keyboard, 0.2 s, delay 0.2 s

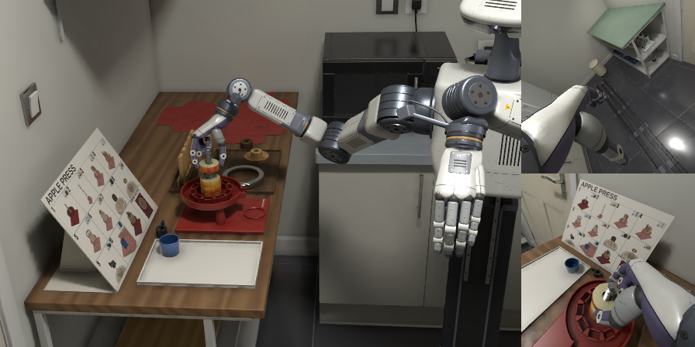R -181 879 1778, 5 91 -40, -99 -1 -15, 33, tips 15 13 124, 15 78 125, 6 45 63, -10 43 56, -22 42 51. L 285 642 1015, 0 100 0, 31 0 95, 96, tips 15 12 123, 21 -106 124, 4 -106 125, -13 -107 122, -28 -104 102. Base. Camera 1059, -2 46 89, 100 4 0

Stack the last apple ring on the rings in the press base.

R> f5 x15
